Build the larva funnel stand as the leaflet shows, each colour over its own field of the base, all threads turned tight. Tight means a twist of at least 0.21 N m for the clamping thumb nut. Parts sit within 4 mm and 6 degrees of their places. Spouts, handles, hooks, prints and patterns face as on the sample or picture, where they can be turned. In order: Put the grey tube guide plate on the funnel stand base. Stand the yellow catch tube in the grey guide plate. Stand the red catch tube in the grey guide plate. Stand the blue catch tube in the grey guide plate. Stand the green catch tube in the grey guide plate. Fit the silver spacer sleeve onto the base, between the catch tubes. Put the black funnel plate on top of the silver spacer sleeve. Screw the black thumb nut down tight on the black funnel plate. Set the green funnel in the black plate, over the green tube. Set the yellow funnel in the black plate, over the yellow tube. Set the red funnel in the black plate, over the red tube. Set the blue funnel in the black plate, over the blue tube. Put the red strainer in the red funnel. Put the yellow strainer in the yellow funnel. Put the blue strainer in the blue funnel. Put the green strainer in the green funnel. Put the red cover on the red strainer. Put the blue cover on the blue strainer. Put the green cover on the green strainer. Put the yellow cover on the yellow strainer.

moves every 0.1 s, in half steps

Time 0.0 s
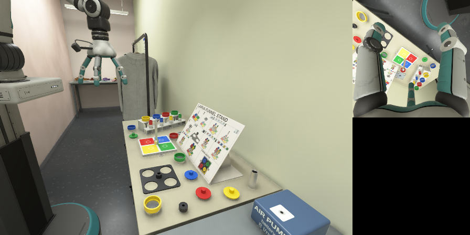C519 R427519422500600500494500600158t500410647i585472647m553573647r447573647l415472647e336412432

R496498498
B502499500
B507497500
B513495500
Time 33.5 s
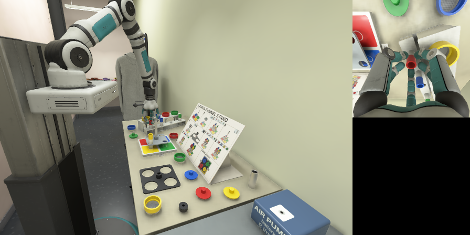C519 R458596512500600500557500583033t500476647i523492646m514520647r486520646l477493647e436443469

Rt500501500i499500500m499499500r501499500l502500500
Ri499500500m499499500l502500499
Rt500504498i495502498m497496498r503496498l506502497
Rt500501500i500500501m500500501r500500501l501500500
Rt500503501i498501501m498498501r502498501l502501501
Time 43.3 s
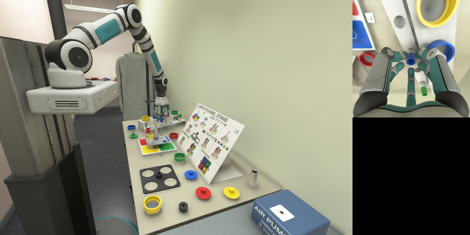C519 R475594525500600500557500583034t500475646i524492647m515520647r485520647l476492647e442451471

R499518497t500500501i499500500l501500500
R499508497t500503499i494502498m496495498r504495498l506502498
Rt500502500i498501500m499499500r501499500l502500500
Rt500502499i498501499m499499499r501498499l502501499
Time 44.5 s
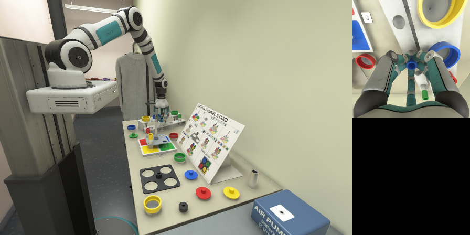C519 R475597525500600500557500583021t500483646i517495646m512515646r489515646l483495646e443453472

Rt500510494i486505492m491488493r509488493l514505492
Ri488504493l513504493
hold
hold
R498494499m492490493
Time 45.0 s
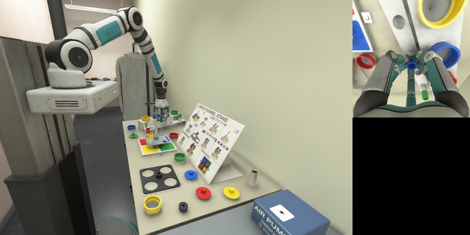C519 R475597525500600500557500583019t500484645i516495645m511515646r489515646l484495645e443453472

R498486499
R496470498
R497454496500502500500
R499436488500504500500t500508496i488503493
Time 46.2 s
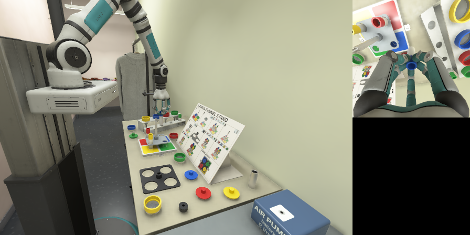C519 R478576493500600500575499566019t500484646i516494645m511515645r489515646l484494645e440429449

R506524414500516500500i488503494l513503493
R504528437498512499500
R501528461498508499500
R501520480
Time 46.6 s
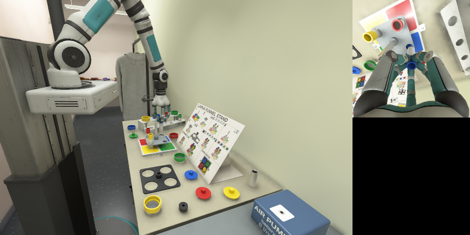C519 R479582479500600500581500558019t500483646i516494646m511514645r489514646l484494645e444429445

R498512490
R497506496
hold
hold
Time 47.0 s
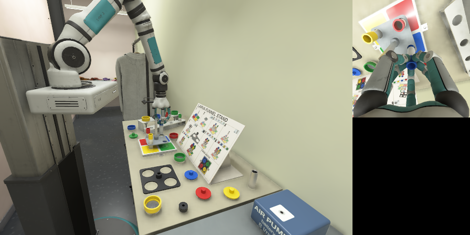C519 R479584478500600500581500558019t500483646i516494646m511514645r489514646l484494645e445430446

Ri487502493r508490493l513503493
R499498497
hold
hold
R496504498
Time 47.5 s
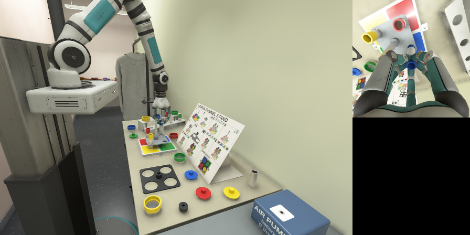C519 R480584478501600500581500558019t500483646i516494645m511514645r489514646l484494645e445430446

R497508496
R497510496
R499510497
R498508499
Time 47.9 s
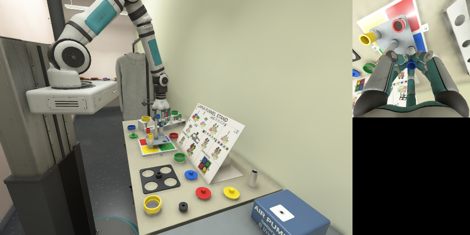C519 R479587478500600500581500558019t500483646i516494645m511514645r489514646l484494645e447432447

R498508499
R499508497
R499510497
R497510496
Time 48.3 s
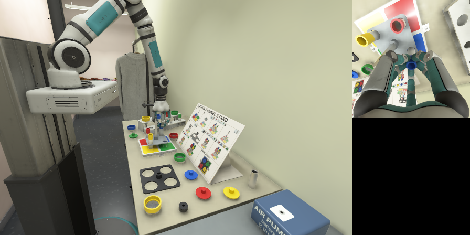C519 R479589478500600500581500558019t500483646i516494645m511514645r489514646l484494645e448434448

R496510498
R498508499
R498508499t500508496l513502493
R499510497
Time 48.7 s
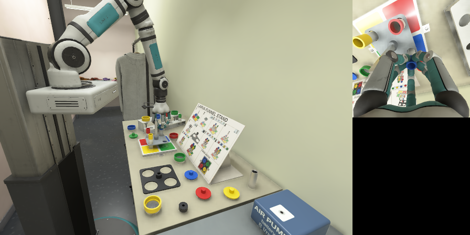C519 R479591478501600500581500558019t500483646i516494645m511514645r489514645l484494645e449435450

R499510497
R499508497
R496508498
R496510498
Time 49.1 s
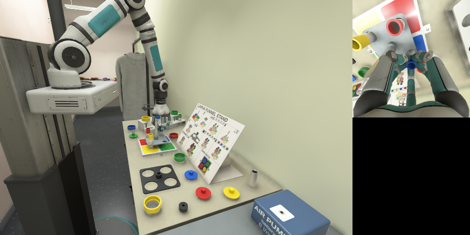C519 R479594478500600500581500558019t500483646i516493646m511514645r489514645l484493645e450437451

hold
R499500497m493491495
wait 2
Rt500505497i491501495m495494496r505494496l509502495
Rt500501499i498500499m499499499r501498499l502500499
Rt500499500i501500500m500501500r500501500l499500500
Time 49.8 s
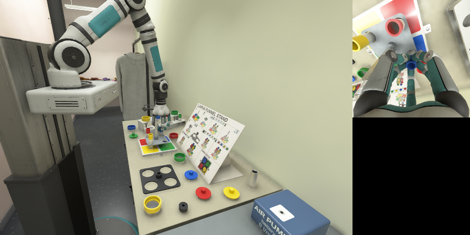C519 R479595478501600500581500558021t500482646i517493646m512515646r488515646l483493646e451438451

R499498497m500501500r500501500
R499496497m500501500r500501500
R498492499t500499500i501500500m501501500r499501500l499500500
R496478498t500496500i503499500m502503500r498503500l497498500
R498462499t500499500i501499500m501501500r500501500l499499500
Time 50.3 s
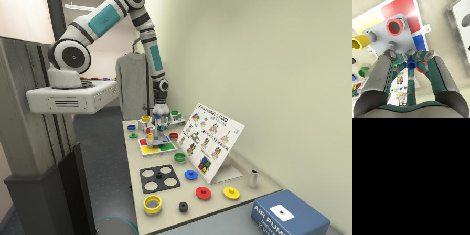C519 R479593478500600500581500558025t500480646i519493646m513516646r487516646l481493646e450436450

R503446508500498500500t500496500i504499500m502503500r498503500l496499500
R508440524500496500500t500496500i504499500l496500500
R518448546500492500500
R528462567499490502500i503500501m500502501r499502501l497500501
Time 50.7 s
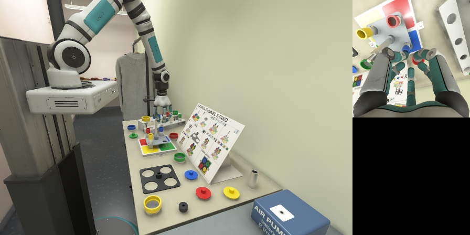C519 R482581484501600500579499561032t500475646i522492646m515519646r486519646l478492646e444431447

R533476583500488500500
R534488590500488500500
R536494591500488500500
R536496591502488501500
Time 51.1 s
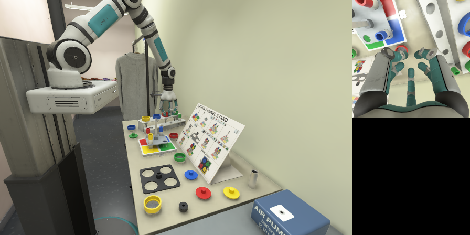C519 R490578503500600499574501568034t500475646i524492647m515520647r485520647l476492647e446437455

R536498591503486499500
R536500591501486498500
R536502591501488498500
R536504591503488499500
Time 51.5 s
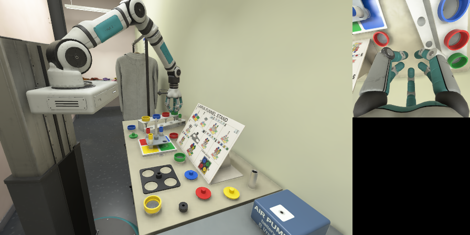C519 R498578524500600499566500575034t500475646i524492647m515520647r485520647l476492647e449449464

R535506588502488501500
R534510585500488500500
R531518579501490498500
R527524569503492499500
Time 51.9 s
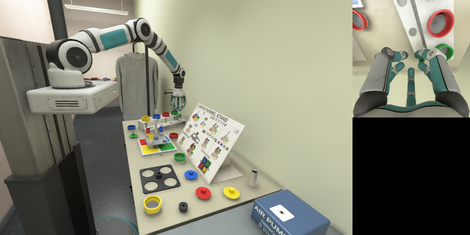C519 R506582543500600499560501580034t500475646i524492647m515520647r485520647l476492647e453467473

R521524548503494499500
R512522530
R504514515
R500506504501498498500
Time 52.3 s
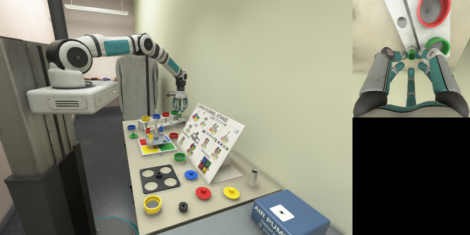C519 R509587552500600500557501582034t500475646i524492647m515520647r485520647l476492647e455480477

R498502499
hold
hold
hold
R497500496
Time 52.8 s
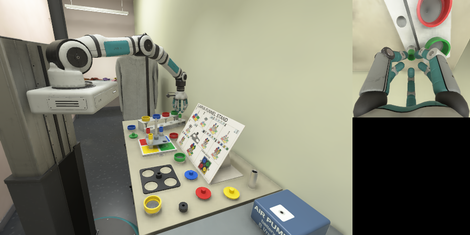C519 R509588552500600500557500582034t500475646i524492647m515520647r485520647l476492647e455481477

R497506496
R497516496
R498524499
R498528499
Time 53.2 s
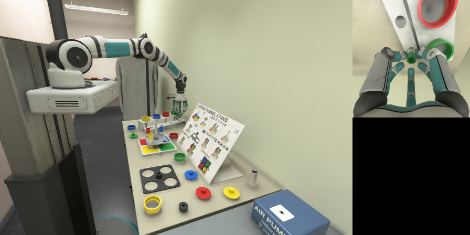C519 R509592552500600500557500582034t500475646i524492647m515520647r485520647l476492647e455484477

R497526496t500501500i498501500m499498500r501499500l502501500
R497518496t500500501i499500500m499499500l501500500
R499508497t500503499i494502498m497495498r504495498l506502498
Rt500501500i499501500m499499500r501499500l501501500
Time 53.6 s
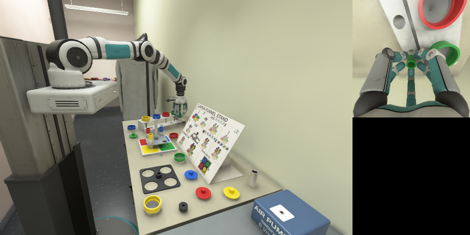C519 R509596552500600500557500582029t500477646i521493646m513518646r487518646l479493646e455487478

Ri499500500m499499500r501499500l501500500
Rt500504499i495502498m497496498r503496498l505502498
R496498498t500501500i499500500m500499500r500499500l500500501
Rt500503501i497501501m498497501r502498501l503501501
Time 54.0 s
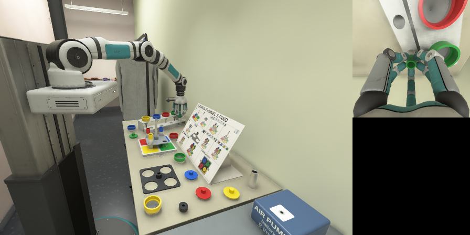C519 R509596552500600500557500582025t500479646i519494646m512516646r488516646l481494646e455487478

Rt500503501i498501501r501498501l503501501
Rt500504500i496501500m498497500r503497500l505502500
Rt500506500i497501500m499499500r503496500l501500500
Rt500503499i496501498m497496498r503496498l505501498
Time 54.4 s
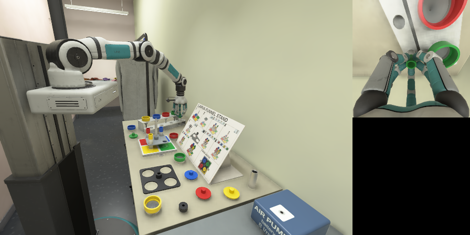C519 R509596552500600500557500582021t500482648i518494647m511515647r489515648l482494648e455487478

Rt500506496i490503494m493491494r506491494l511503494
Rt500510493i485505490m490486490r509487490l516505490
Rt500511494i485505491
Rm491488492
